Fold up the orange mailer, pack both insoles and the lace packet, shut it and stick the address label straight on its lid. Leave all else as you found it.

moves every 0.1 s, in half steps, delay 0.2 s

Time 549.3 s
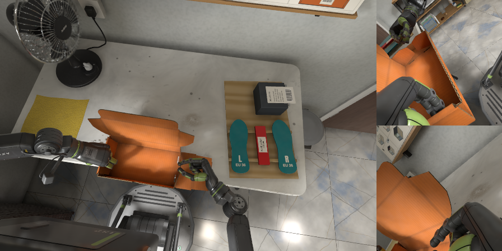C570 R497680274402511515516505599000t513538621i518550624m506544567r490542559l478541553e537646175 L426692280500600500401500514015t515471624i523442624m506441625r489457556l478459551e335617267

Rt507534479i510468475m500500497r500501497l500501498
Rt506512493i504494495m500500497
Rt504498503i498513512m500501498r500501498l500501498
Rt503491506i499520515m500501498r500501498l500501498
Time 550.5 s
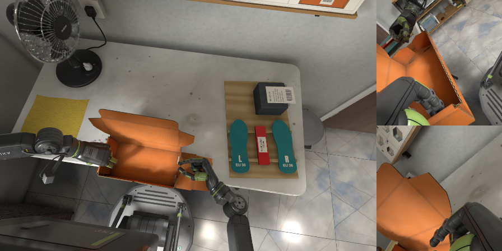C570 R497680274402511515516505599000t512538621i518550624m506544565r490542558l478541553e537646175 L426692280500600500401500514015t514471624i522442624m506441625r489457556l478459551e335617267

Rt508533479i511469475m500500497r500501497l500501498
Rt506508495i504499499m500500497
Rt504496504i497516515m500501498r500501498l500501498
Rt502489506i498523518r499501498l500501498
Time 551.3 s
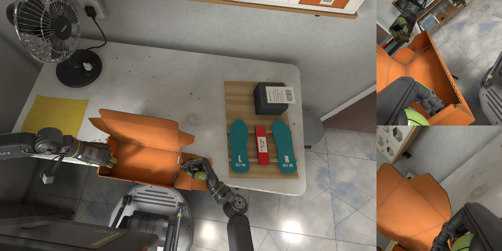C570 R497680274402511515516505599000t510548617i521542621m506547563r490543555l478542550e537646175 L426692280500600500401500514015t514471624i522442624m506441625r489457556l478459551e335617267

Rt502495502i500503501m500497504r500498504l501498504
Rt502506499i500493498r500498504 Lt503465485i499517493m499519489
R496500499502500501500t502499501i499501500m500499505r500499504l501499503 Lt501489497i500505498m500506497
R494502500506500500500t501483502i497519502m500500506r500500504l500499503 Lt500501500i500499500m501499500
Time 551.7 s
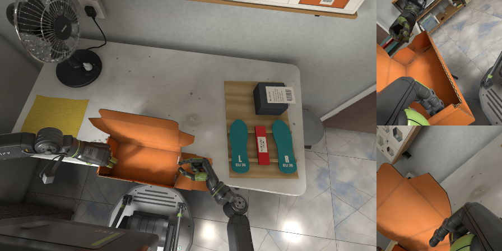C570 R497680274402511515516505599000t512536622i521552625m506544565r490542558l478541553e537646175 L426692280500600500401500514015t514471624i522442624m505441625r489457556l478459551e335617267

R491502502506500500500t501471503i497534502m500500506r500497504 L500498500t500502500i499497500m501497500
R493500502504500499500t501475501i497530500m500500506r500498504 L498498499501502502500m501497500
R493500502504500499500t501486500i497517499r500498503l500500502
R493502502504500499500i497506499r500500502 L501496498
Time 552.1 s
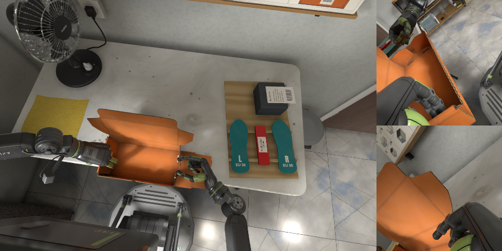C570 R495681274402510516516501599032t514514624i518578627m506544572r490539563l478540556e535647175 L426692280499600500401499515023t514476624i522438625m506438625r489457556l478459551e335617267

R492502500504500499500t500499500 L501496498499500502500t502490499i502501500m500503499r501502509l501502508
R492502500506500500500i499500499r500501501l501500502 Lt502481495i501506498m499508497r501502507l501502506
R494502500506500500500r500501501 Lt503471491i500511497m499513495r500501503l501501502
R493500502504500499500t501501501i500499500r500501501 L500498500501502502500i499513496m499513495r500500497
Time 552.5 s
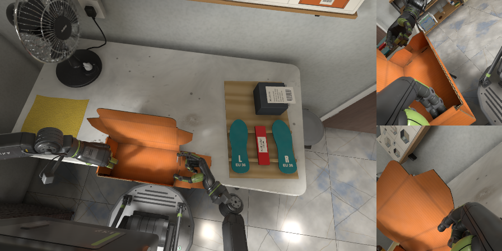C570 R493681274402510516516497599040t514509624i516584626m506544574r490539565l478540557e532648175 L425692280498600500401498515019t515472624i523437625m506438625r490459562l479461557e335617267

R493500502505500497500t501501500 Lt501481494i499511497m500510496
R493502502504500499500l500499501 Lt500488497i499506498m500506498r500500497l501499498
R498504501 Lt500492498i499504499m500503499r500499497l500499498
R500506500 Lt499495499i499502499m500502499l500499498
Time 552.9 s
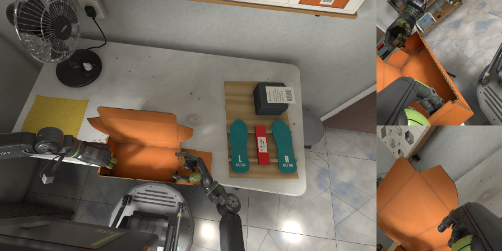C570 R492682275402510516516494599038t515510624i516583626m506544574r490540566l479540559e530650176 L425692280497600501401497516014t516468624i524439625m506440624r490459560l479460554e336617267

R501506498 Lt499497499i500501499m500501499l500499498
R500508500 Lt499498500i500501500m500501500r499499499
R500508500 Lt499499500i500501500m500501500r499500501l500500501
R500508500 L500498500t499499500m500501500r500500502
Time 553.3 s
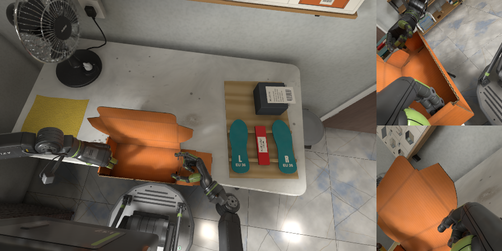C570 R492684275402510516516493599038t515510624i516583626m506544574r490540566l479539560e529650177 L425691280497600501401497516017t515470624i523438625m507439625r490458557l479459552e336617267

R500506500 Li500500499m500500499r500501503l500501503
R500504500 Lt500499500r500501503
R501504498 Lr500501503l501501503
R501504498 Lr500500503
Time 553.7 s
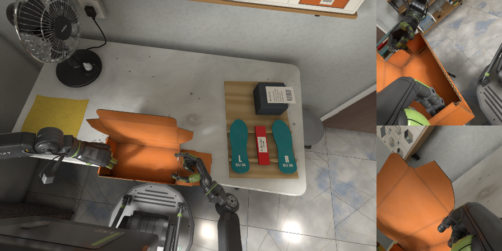C570 R492685275402510516516494599038t516510624i516583626m506544574r490540566l479539560e529651177 L425691280497600501401497516019t515471625i523437625m507438625r490459560l478460554e336617267

R500504500 Lt500499499i500501500m500501500r500500502
R500506500t497500501 Ll500500501
R500506500 Lr500500501
R500506500502500499500t494500500 Lt500498500i500502500
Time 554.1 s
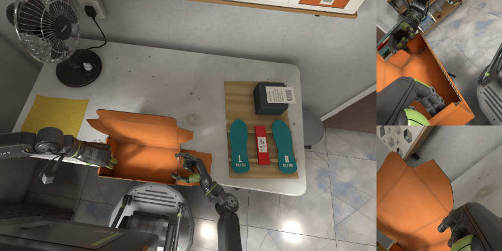C570 R492686275402510516516494599038t519511624i516583626m506544574r490540566l479539560e528651178 L425691280497600501401497516020t515472624i524437625m507437625r490459563l479460557e336617267

Rt493500500 Lt500494499i499504499m500504499r500500499l501500499
Rt492499499 Lt500491498i499506499m499506498r500500497l501499498
Rt491498499 Lt500493498i499504499m499505498
Rt490498499 Lt500495499i500502500m500502499r500500497l500500498
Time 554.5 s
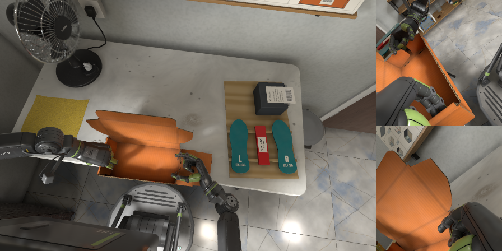C570 R492686275402510516516493599036t519512625i516583626m506544574r490540566l479539560e528651178 L425691280497600501401497516017t515471624i523439625m507439625r490459562l479460556e336617267

Lt500497499m500501500r500499498l500500498
R499502502498500499500t495502500i500498500 Lt500498500i500499500m501500500l500500499
R500500508494498500500t497511499i500489499m500500498r500500498l500501498 Lt500499500r500500501
R500498515491494502500t499520497i501481497m500500497r500500497l501500497 Ll500500502
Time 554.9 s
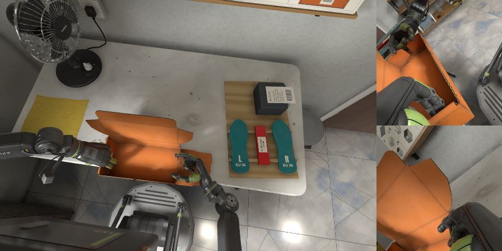C570 R492686275402511516516494599036t518512625i516583626m506544574r490540566l479539560e529651178 L425691280497600501401497516016t515471624i523439625m506439625r490458559l479460554e336617267

R501494519491494502500t497498500i499501500m500500501r500500501l501500500 Lr500501503
R500494516491494502500t498490500m500500502r500500502l500500501e526498517 Lt500499500m499500500l501501502
Rt498485501i499513501m500500502l500500502e518498511 Lr500500502l501501502
R499498502t500493500
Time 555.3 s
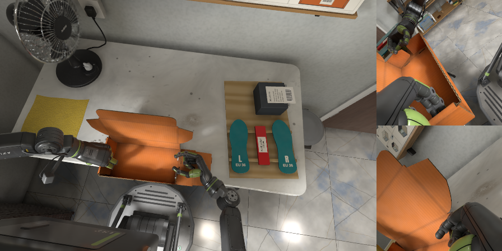C570 R492686279401511511511501599027t515518624i515577625m506543574r490540566l479539559e534651182 L425691280497600500401497516018t515472624i523438625m507439625r490459562l478460556e336617267

Rt500498500i500503500 Lr500500501
Ri500501500 Lr500500501l500500501
Rt500501500i500499500
R498502499
R498504499i500499500 Lr500500501
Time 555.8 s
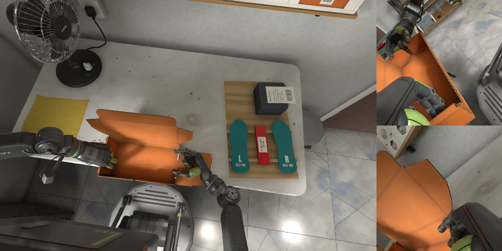C570 R491686279401511511511502599037t515512624i515582625m506544574r490540566l479539559e534651182 L425691280497600501401497516019t515472625i523438625m506438625r490459563l479461558e336617267

R498504499
R501506498
R501506498
R500508500t496500500
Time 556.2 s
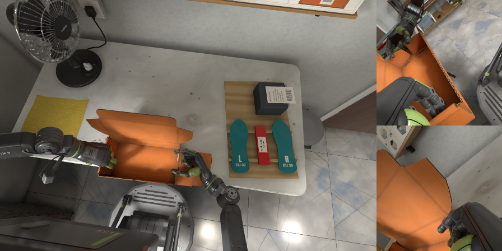C570 R491686279401510511511502599035t517513624i516581625m506544574r490540566l479539559e534651182 L425691280497600501401497516019t515472625i523438625m506438625r490459564l479461558e336617267

R500508500
R501508498t495499500
Rt494499500i498500500
hold
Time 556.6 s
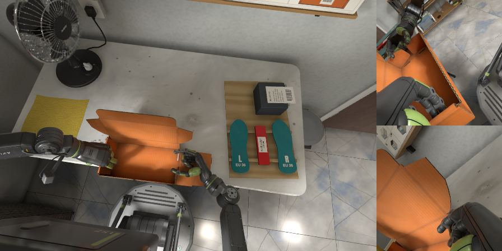C570 R491687279401510511511501599034t518514625i516581626m506544574r490540566l479539559e534651183 L425691280497600501401497516019t515472625i523438625m506438625r490459564l479461558e336617267

Rt493498500
Rt493498499
Rt496502499i499498499
Rt499519497i501482497m500500498r500500498l500500499
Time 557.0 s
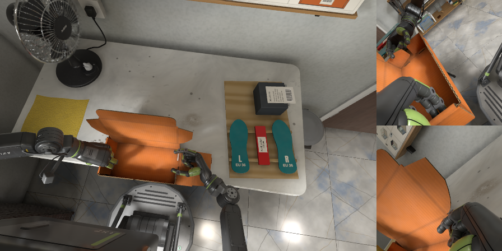C570 R491687279401510511511501599033t517514625i516581626m506544574r490540566l479539559e534651183 L425691280497600501401497516019t515472625i523438625m506438625r490459564l479461558e336617267

R499510496t501534491i503467491m500500497r500500497l500500497
Rt502541486i504461486m500500497l501500497
R501506498t501522492i502479492m500500497r500500497
Rt498475506i496527507m500500502r500500502l500500502
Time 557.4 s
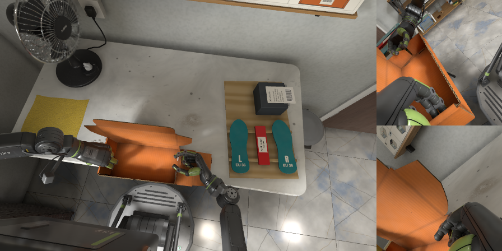C570 R491688279401511511511502599000t517542618i518553619m506544572r490540564l479539557e533652183 L425691280497600500401497516019t515472625i523438625m506438625r490459564l479461558e336617267

Rt498471506i496532507r500500502l500500502
R500502500t498467505i496535505
Rt497475502i497524500m500500502r500500501l500500501
R500500500500500500500t495481500i496516498m500500502l500500501
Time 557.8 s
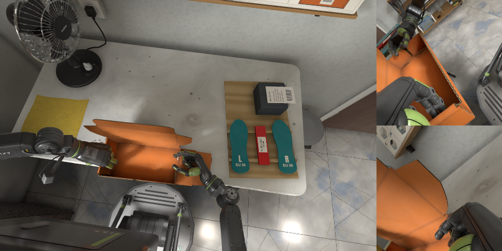C570 R491687279401510511511501599024t519522624i516578626m506543573r490540565l479539559e533652183 L425691280497600501401497516019t515472625i523438625m506438625r490459564l479461558e336617267

Ri496509499
Rt493490499i497503499
Rt492494499i497499499
Rt492495499i498496499
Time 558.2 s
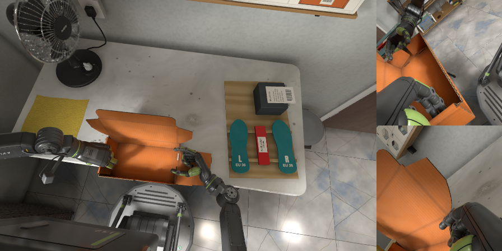C570 R491686279401510511511500599041t519510625i515589625m506543574r490540566l479539559e533652183 L425691280497600501401497516019t515472625i523437625m506438625r490459564l479461558e336617267

Rt491497499i498495500
R504516493t490498499i498494500
R505524491496502499500t490499499i499494500
R503522490t489500500i499494500
Rt487499500i498497500
